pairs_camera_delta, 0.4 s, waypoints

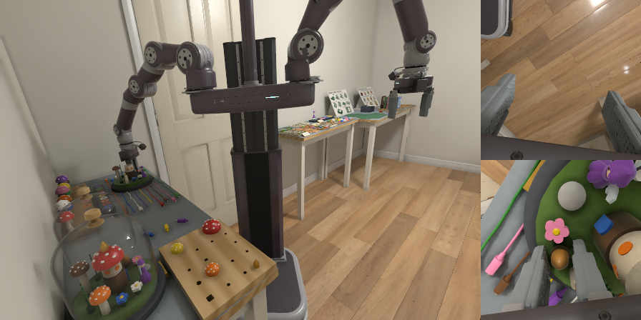R -554 60 1124, 10 94 33, -2 33 -94, 28. L 590 -162 760, 8 94 32, 99 -5 -10, 94. Base. Camera 1199, -8 -94 -32

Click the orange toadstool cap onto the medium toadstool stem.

R: position x=-1 y=-9 z=-3 grip=-1 | L: position x=+0 y=+0 z=+0 rotation rx=+0.1 ry=+0.0 rz=+0.0 | base forward=+0 left=+0 turn_left=+0.0
